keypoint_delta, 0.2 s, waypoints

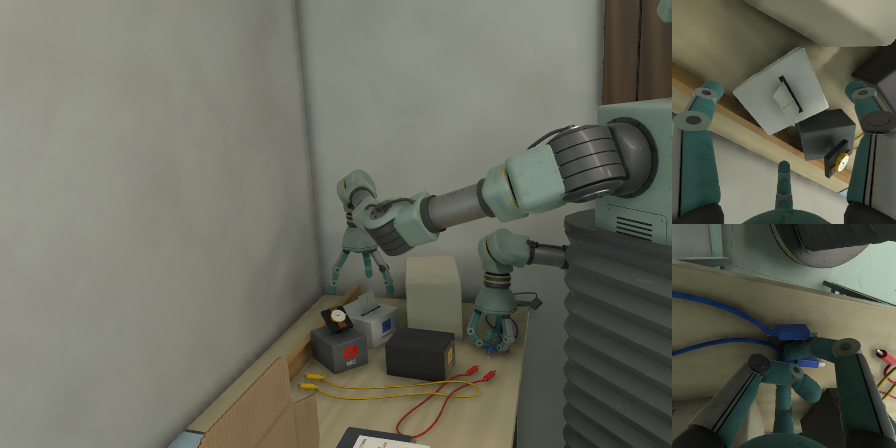R 315 626 1230, -11 99 -12, -62 -16 -77, 17, tips 0 28 99, 9 4 131, -10 5 131. L 30 483 1351, 0 100 0, 74 -1 -67, 142, tips 0 81 146, 70 -40 147, -70 -40 147. Base. Camera 625, -2 24 97, 100 8 0

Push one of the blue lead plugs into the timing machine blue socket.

R499500500493497488511502511t500500499i493498496m504499497 L500500500501501503498501499t500500500i500501500m500500500 B500500500
